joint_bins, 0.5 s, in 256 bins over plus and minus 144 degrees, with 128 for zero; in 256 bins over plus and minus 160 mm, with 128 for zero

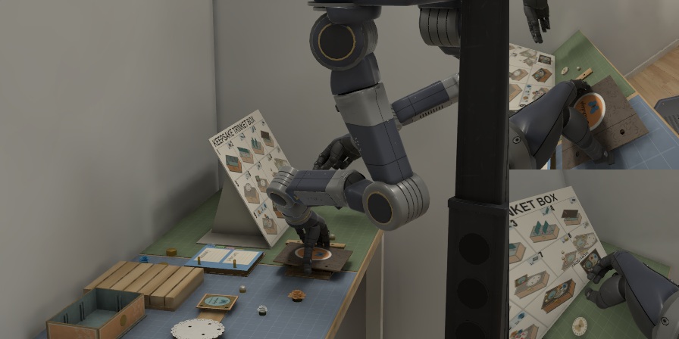R joints 90 61 -130 104 -12 -39 138, 467 -300 140, 48 43 -76, 65 -76 -1, 15, tips 16 32 124, 24 62 125, 7 62 125, -10 40 66, -21 39 60. L joints 18 -16 -32 93 31 -64 -69, 287 -9 22, -4 -7 -100, -31 95 -5, 96, tips 16 23 117, 21 -119 116, 4 -118 119, -12 -119 115, -28 -109 99. Torso joints 721. Base. Camera -708 1488 678, 60 -77 -24, -79 -61 -2

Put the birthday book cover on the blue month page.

128 128 128 128 128 128 128 40 128 128 128 128 128 128 128 128 128 128 128 128 128 128 128 128 132 127 135 128 120 135 255 127 130 128 128 128 128 128 128 128 128 128 128 128 128 128 128 128 128 128
